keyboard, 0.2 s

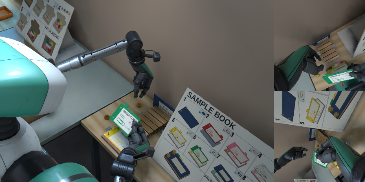R 32 879 775, -18 -19 96, 65 72 26, 0, tips 15 39 124, 20 52 126, 4 51 124, -12 49 122, -28 49 110. L 41 851 904, -26 83 -49, -64 -53 -56, 7, tips 15 -31 124, 16 -62 126, 7 -43 74, -10 -41 66, -21 -39 60. Base. Camera 1000, 3 68 74, 100 -4 0

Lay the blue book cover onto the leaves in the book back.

R> a2 f9 s4 k6 j4 L> d19 f9 w10 i5 q1 l5 x1
